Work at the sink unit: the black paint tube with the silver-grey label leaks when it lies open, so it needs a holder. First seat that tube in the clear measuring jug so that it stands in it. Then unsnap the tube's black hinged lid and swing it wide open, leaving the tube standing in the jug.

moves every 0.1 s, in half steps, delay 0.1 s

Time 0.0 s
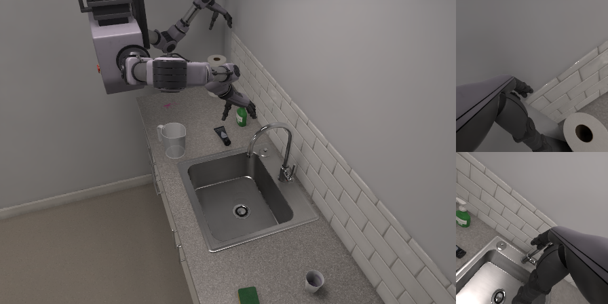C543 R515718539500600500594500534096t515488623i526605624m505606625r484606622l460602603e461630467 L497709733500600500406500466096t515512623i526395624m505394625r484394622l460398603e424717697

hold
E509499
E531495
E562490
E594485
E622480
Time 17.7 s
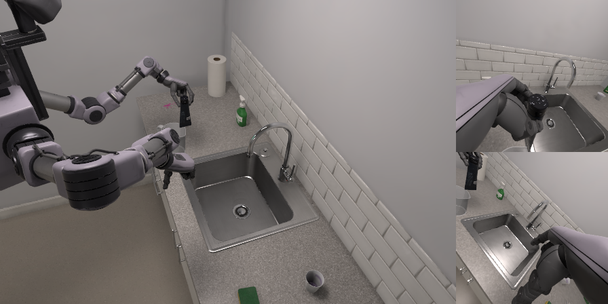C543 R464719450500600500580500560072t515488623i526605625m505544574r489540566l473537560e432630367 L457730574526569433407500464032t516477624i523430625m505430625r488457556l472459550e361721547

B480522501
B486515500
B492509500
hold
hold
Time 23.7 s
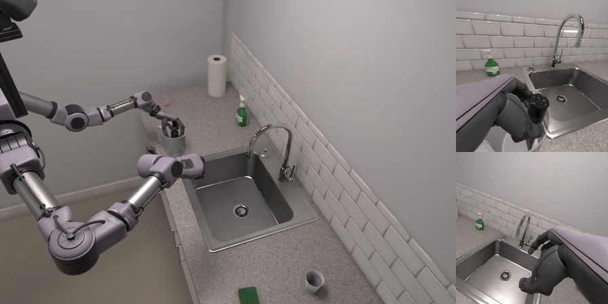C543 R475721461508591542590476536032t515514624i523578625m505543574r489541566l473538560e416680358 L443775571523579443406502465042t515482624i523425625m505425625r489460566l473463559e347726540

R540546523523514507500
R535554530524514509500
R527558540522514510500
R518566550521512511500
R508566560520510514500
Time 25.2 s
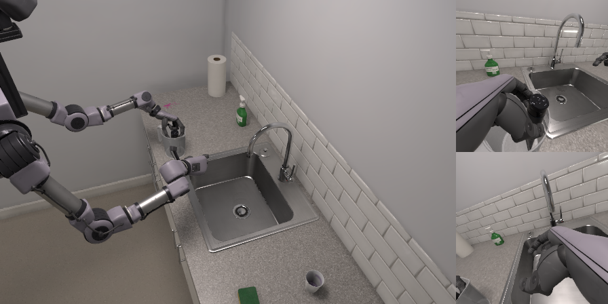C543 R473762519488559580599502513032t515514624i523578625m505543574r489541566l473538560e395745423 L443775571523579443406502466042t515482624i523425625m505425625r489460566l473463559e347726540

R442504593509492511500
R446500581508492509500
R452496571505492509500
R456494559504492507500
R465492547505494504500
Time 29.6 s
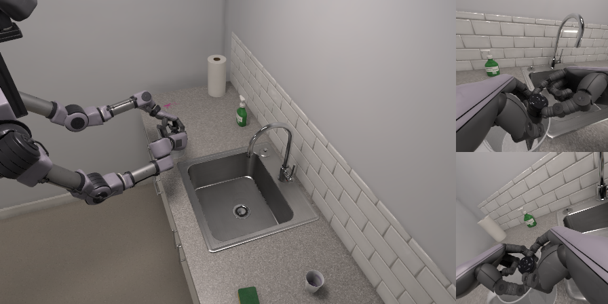C543 R445768566468546583595514528018t514524624i522569625m505544568r489540560l473537555e385741457 L443775571523579443406502465042t515482624i523425625m505425625r489460566l473463559e347727540

Rt502506499i500494499m500500497
Rt501506499i499495499m500501498r500502499l500501499
Rt501507499i499493499m500501500r500501501
Rt501509498i499490497m500501500r500501500l500501499 Lt500497500i500504500m500504500
Rt501510498m500500499l500501499 Lt500496500i499505500m500505500
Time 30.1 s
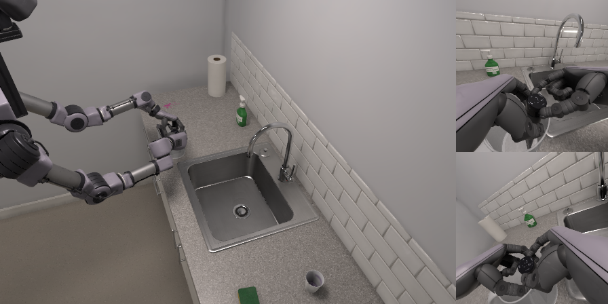C543 R444768567469546583595514528020t515522624i522569626m505544564r488542557l473539552e385741458 L443775571523579443406502466041t515481624i523425625m505425625r489460566l473463559e346727540

Ri499490498r500501499 Lt500496500i499505500m500505500
Rt502513498i499490498m500500499l500501499 Lt500501500i500501500m500501500
Rt503517496i499485496 Lt500496499i500502499m500503499r500500499
Rt503515497i499487496r500500499 Lt500491498i500504499m500504498r500500497l500500498
Rt502512498i499489497 Lt501488498i500506499m500506498
Rt502509498i499492498 Lr500500497l500500497
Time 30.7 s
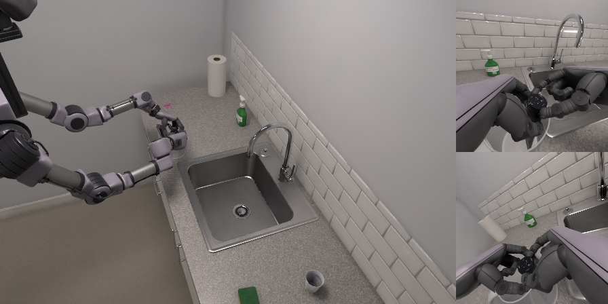C543 R444768567469546583595514528019t515522624i522568625m505545563r488543556l472540551e385741458 L443775571523579443406502466035t515478624i523428625m505427625r489460564l473462558e346727540

Rt502508499i500493499 Li500506499m500506498r500500497
Rt502507499i500494499r500500501l500500501 Ll500500498
Rm500500501r500499502 Lr500500497l500500498
Rt501506499i499495499m500500502l500499502 Lr500500497l500500498
Rt501505499i500496499m500499503r500499503l500499502
Rt501504499i500497499m500499504r500499503l500499503 Lr500499497l500499498
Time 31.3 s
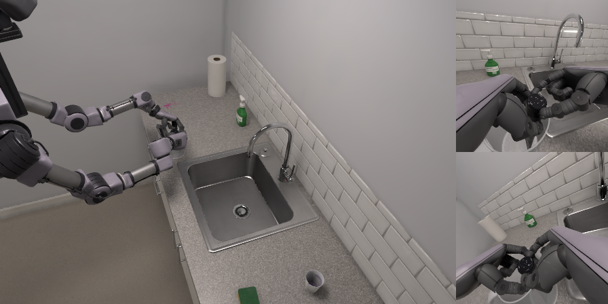C543 R444768567469546583595514528020t515522624i522569626m505545565r488542558l472540552e385741458 L443775571523579443406502466035t515478624i523429625m505428625r489459559l473462555e346727540

Rt501504500m500499504r500499503l500499503
Rt502514498i499488497r500499503
Rt503529492i498474491m500500501r500500501 Lr500499499l500499498
Rt505542483i497462481m500501498r500501498l500500498 L500502500
Rt506544480i497460478m500500497
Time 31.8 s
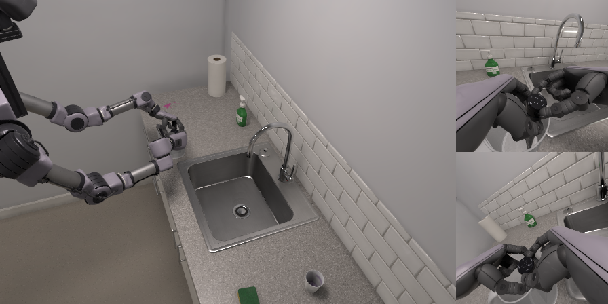C543 R444768567469546583595514528018t514523624i522567625m505543569r489541561l473538556e385741458 L443775571523579443406502466035t515478624i523429625m505428625r488458556l473461552e346727540

Rm500500497r500501497
R500500500t508541482i497461480m500500497r500501497l500501498
R500496500t509537485i497464482
R501494497t509533488i497467486m500501498r500501498l500501498
R502492496t509527491i498473489m500501498 L500502500
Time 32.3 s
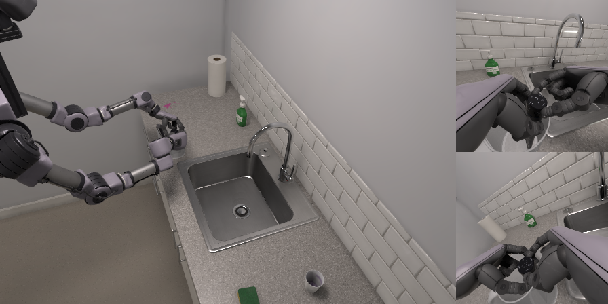C543 R444768567468546583595514528016t511525624i522567625m505544564r488543557l472539552e385741457 L443775571523579443406502465035t516478624i523429625m505428625r488458556l472461551e346727540

R504490495t508522494i498477492l500501499
R504490495t508517496i498481494
R503490493t507515497i498484496
R502494492t501507499i500495499 Lt499489498m500507499r500499500l500499499
R502498492t497489503i501514505m500499512r500497510l501497509 Lt499492498m500506499
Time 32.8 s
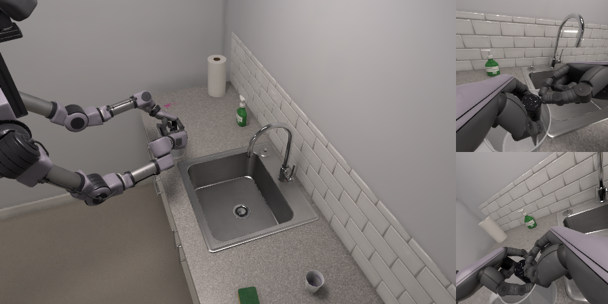C543 R445766565469546583595514528000t518539621i521552621m505545563r488543556l472540551e385741457 L443775571523579443406502466033t516477624i522431625m505428625r488458556l472461551e347727540

R501500495 Lt499491498m500507499
Rr500497507l501498506 Lt500490498
Rm500500503r500500503l500500502
hold
R501498497t500498500i500502500 L500500500
R504494488t500495500i501505500 L500498500
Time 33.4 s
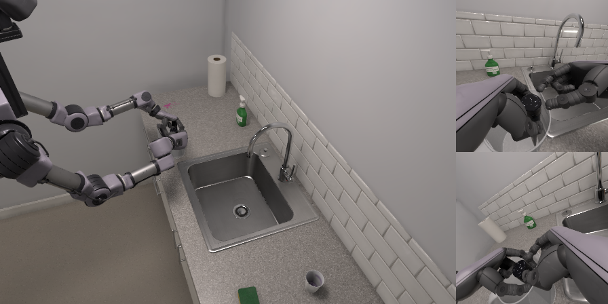C543 R446766565469546583595514528012t515528624i522565626m505544575r489540566l473537559e385742456 L443775571523579443406502465033t515477624i522431625m505428625r488457556l472460550e347727540

R507492477t500492500i501508500 L500496500
R508490474t500490500i501510500 L501494497503500501500t500493499i500501500m500505499
R506492480 Ll500500501
R505496490 L503496498507498503500
R501498497i500501500 L502498499510498505500
